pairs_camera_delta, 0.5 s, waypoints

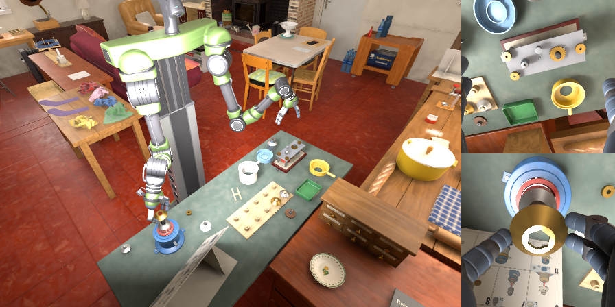R -308 267 1053, 3 75 66, 33 -64 70, 51, tips 0 -34 146, 12 34 147, -12 34 147. L 349 -211 1449, 3 75 66, 91 -29 29, 126, tips 0 75 145, 12 -74 147, -12 -74 147. Base. Camera 1875, -3 -75 -66

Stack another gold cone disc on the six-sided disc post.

R: position x=+0 y=+39 z=+32 rotation rx=-0.4 ry=-0.1 rz=+0.1 grip=-15 thumb thumb_x=+0 thumb_y=+4 thumb_z=+0 index index_x=+0 index_y=-2 index_z=+0 middle middle_x=+0 middle_y=-4 middle_z=+0 | L: position x=+1 y=+0 z=+1 | base forward=+0 left=+0 turn_left=+0.0
